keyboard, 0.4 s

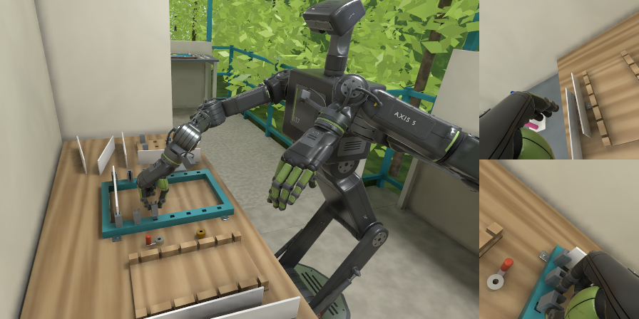R -216 521 746, 0 100 0, -93 1 -38, 6, tips 15 31 124, 16 59 126, 6 45 65, -10 42 58, -22 41 52. L 135 328 549, 1 100 0, 80 -1 61, 96, tips 15 12 123, 21 -106 124, 4 -106 125, -13 -107 122, -28 -104 102. Base. Camera 1434, 3 43 90, 100 -7 0

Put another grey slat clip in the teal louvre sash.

R> f13 k1 x6
